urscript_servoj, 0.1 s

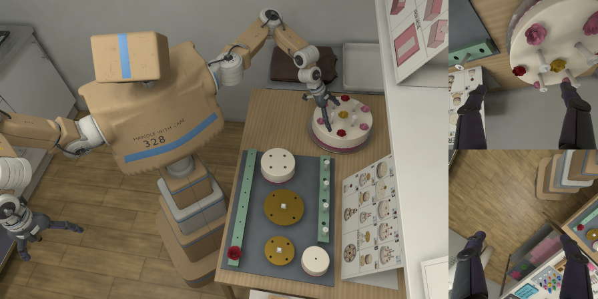R joints -7 147 15 101 -76 55 31, 306 -432 486, 0 0 -100, 0 100 0, 126, tips 0 -74 146, 0 74 147. L joints 89 124 -108 117 -44 -23 21, 192 657 192, 40 33 -86, -61 79 2, 126, tips 0 74 146, 0 -73 147. Torso joints 571. Base. Camera 863 -104 1322, -55 20 -81, 48 87 -11
servoj([-0.1268, 2.5641, 0.2699, 1.7592, -1.3247, 0.9593, 0.5338]) # right
rq_move(0) # right
set_thumb([0.000, -0.074, 0.146]) # right
set_index([0.000, 0.074, 0.147]) # right
servoj([1.5568, 2.1713, -1.8863, 2.0478, -0.7680, -0.3934, 0.3637]) # left
rq_move(0) # left
set_thumb([0.000, 0.074, 0.146]) # left
set_index([0.000, -0.073, 0.147]) # left
set_torso([0.571])
set_base([0.000, 0.000, 0.0000])

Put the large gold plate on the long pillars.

servoj([-0.1294, 2.5539, 0.2744, 1.7701, -1.3185, 0.9475, 0.5473]) # right
servoj([1.5745, 2.0449, -1.9412, 2.0830, -0.7586, -0.4468, 0.4062]) # left
set_thumb([0.000, 0.075, 0.146]) # left
set_index([0.000, -0.074, 0.147]) # left
set_torso([0.575])
set_base([0.000, 0.000, -0.0001])
